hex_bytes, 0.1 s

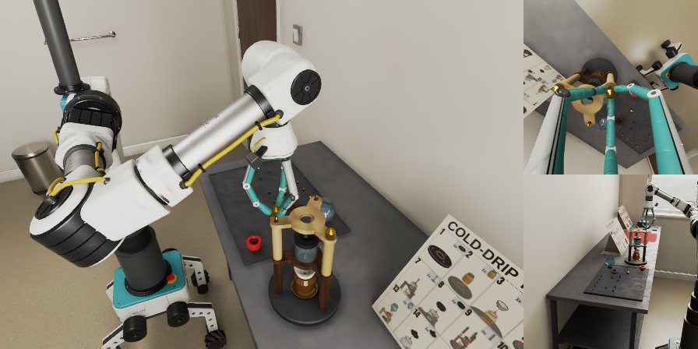R 8 432 492, 0 100 0, -57 0 82, 15, tips 0 -14 198, 11 7 199, -12 7 199. Base. Camera 1497, -3 57 82, 100 5 0

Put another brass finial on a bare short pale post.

7FF80480B7F1812800FF5800800800800800800800800800800800800
